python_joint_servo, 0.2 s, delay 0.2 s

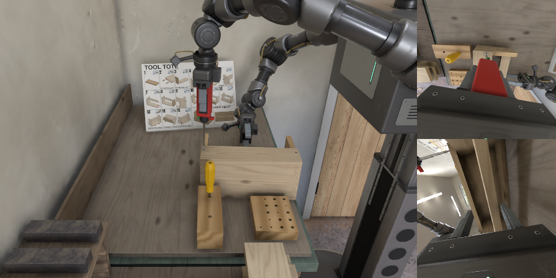R joints 44 54 -102 95 12 42 -47, 392 -170 112, 9 99 -9, -1 -9 -100, 62. L joints 115 -12 -118 70 -66 34 -21, 555 -39 332, 1 -1 -100, -24 -97 0, 42. Torso joints 839. Base. Camera 585 860 741, -4 -86 -51, -100 4 1
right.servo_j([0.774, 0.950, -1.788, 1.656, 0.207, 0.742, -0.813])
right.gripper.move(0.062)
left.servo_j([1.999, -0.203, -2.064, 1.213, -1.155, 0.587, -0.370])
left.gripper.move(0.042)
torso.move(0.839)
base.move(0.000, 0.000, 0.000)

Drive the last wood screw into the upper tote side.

right.servo_j([0.776, 0.948, -1.786, 1.650, 0.206, 0.745, -0.807])
left.servo_j([1.973, -0.208, -2.078, 1.203, -1.140, 0.580, -0.383])
left.gripper.move(0.032)
torso.move(0.838)
